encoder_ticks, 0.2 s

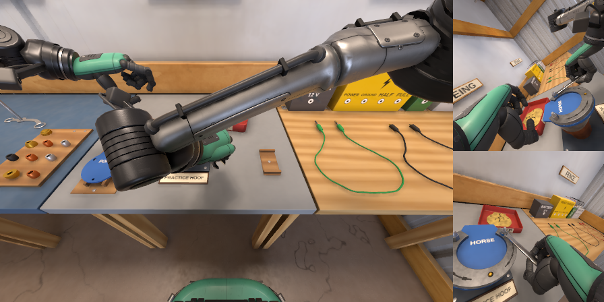R joints 126 6 -101 116 73 -108 157, 430 43 101, 32 10 -94, 67 -72 15, 0, tips 17 44 105, 19 53 109, 6 46 63, -10 44 56, -22 42 51. L joints 95 71 -72 95 145 -57 -62, 549 200 185, 17 -51 -84, -26 80 -54, 16, tips 17 -25 106, 17 -69 108, 6 -44 74, -10 -40 66, -22 -39 59. Torso joints 171. Base. Head 0 34. Camera 183 -2 373, 68 0 -73, 0 -100 0
3479,2115,901,3373,2878,822,3837,0,17,44,105,19,53,109,6,46,63,-10,44,56,-22,42,51,3126,2856,1228,3124,3702,1395,1341,16,17,-25,106,17,-69,108,6,-44,74,-10,-40,66,-22,-39,59,171,0,0,2048,2047,2439

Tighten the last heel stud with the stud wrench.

3482,2096,901,3367,2881,818,3848,0,20,60,94,23,35,95,6,45,63,-10,43,56,-22,42,51,3127,2860,1230,3125,3705,1392,1340,16,17,-26,106,17,-69,107,6,-44,74,-9,-40,66,-21,-39,59,170,0,0,2048,2048,2439
